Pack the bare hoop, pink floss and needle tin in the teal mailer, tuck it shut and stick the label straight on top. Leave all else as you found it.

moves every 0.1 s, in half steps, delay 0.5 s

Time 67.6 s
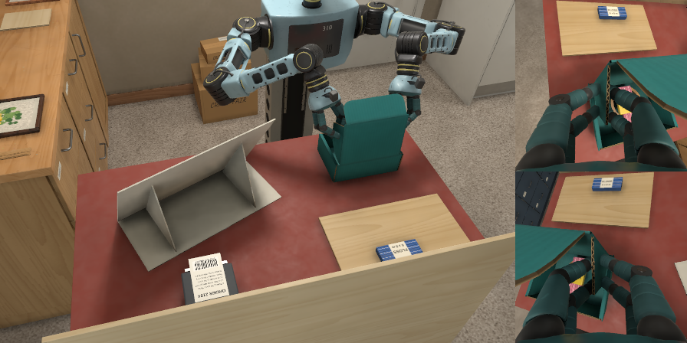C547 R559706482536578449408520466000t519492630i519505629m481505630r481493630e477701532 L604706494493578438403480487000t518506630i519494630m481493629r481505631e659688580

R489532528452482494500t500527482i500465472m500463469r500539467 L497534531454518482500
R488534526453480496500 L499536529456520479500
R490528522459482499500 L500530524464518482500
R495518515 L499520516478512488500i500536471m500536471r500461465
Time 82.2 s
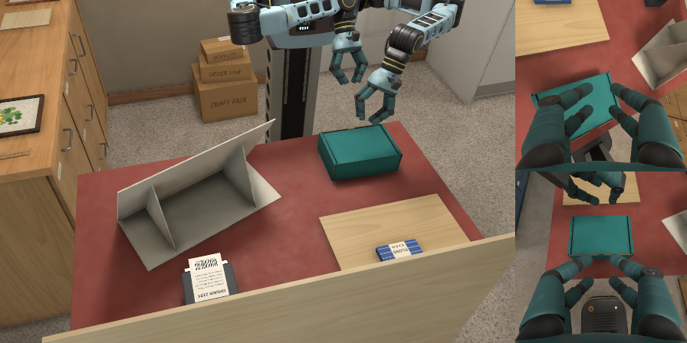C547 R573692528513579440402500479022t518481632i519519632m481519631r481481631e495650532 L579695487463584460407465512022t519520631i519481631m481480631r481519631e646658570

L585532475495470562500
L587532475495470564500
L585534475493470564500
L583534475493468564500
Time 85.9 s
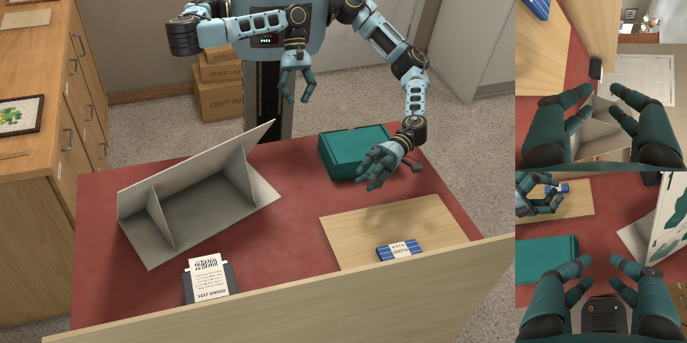C547 R523692499505579439400500493022t518481632i519519632m481519631r481481631e447650513 L563710438428514432490401491022t519520631i519481631m481481631r481519631e618698551

B522452478
B519459481
B516467484
B512476488
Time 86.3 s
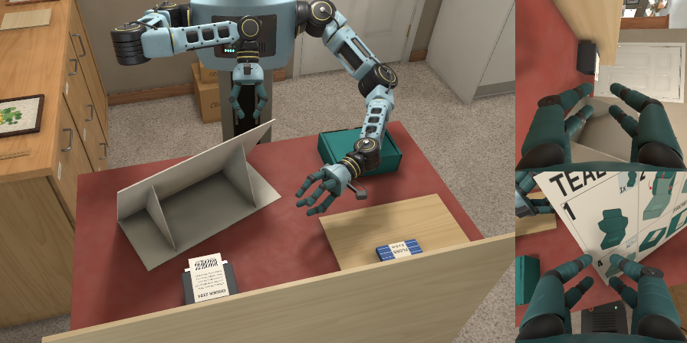C547 R489692484500579438400501501022t518481632i519519632m481519631r481481631e415650505 L524710419422514439489401492022t519520631i519481631m481481631r481519631e588698527

B507485493
B503494497
hold
hold
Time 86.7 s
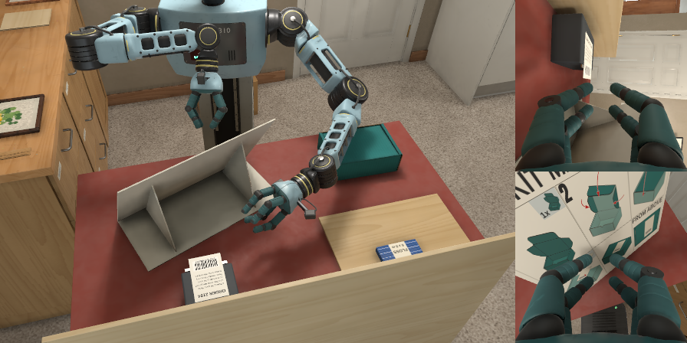C547 R465692475496579438400501507022t518481632i519519632m481519631r481481631e392649500 L495710409419514443488401492022t519520631i519481631m481481631r481519631e567698513

hold
hold
hold
hold
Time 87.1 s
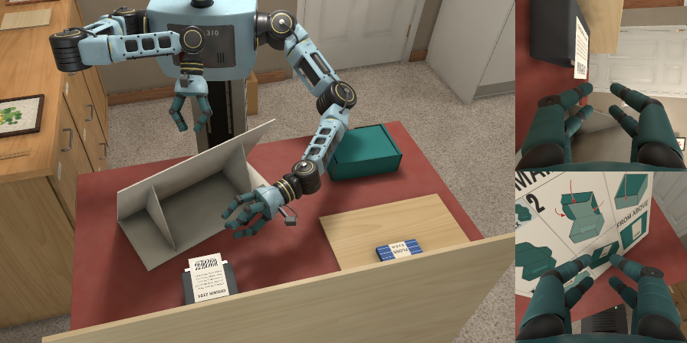C547 R460692474495579438400501508022t518481632i519519632m481519631r481481631e387649500 L490710407418514444488401493022t519520631i519481631m481481631r481519631e562698510

hold
hold
L489528498
L478558492500502500500
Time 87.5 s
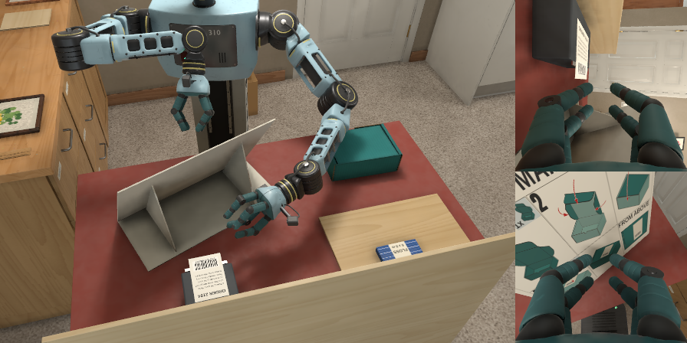C547 R460692474495579439400500508022t518481632i519519632m481519631r481481631e387650500 L490710407418514444488401492022t519520631i519481631m481481631r481519631e562698510

L469576487
L465574484500502500500
L458554479
L453528476
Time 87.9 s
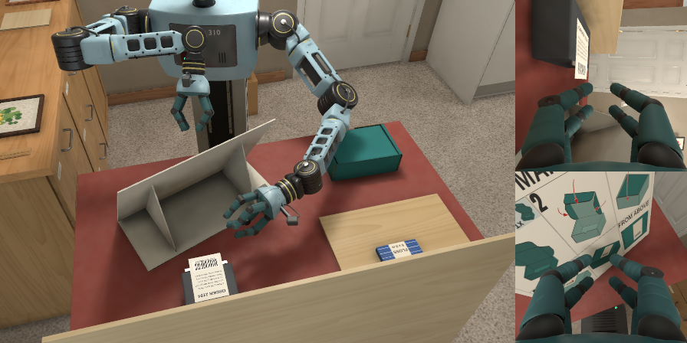C547 R460692474495579438400500508022t518481632i519519632m481519631r481481631e387650500 L490711407418514444488401492022t519520631i519481631m481481631r481519631e561698509

L449508472
L450500472
L464500480
L480498489
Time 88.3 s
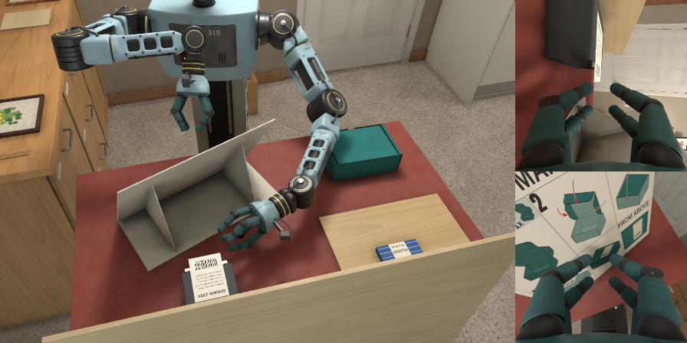C547 R460692474495579439400500508022t518481632i519519632m481519631r481481631e387650500 L485723404417513446489401493022t519520631i519481631m481481631r481519631e551704507

hold
hold
hold
hold
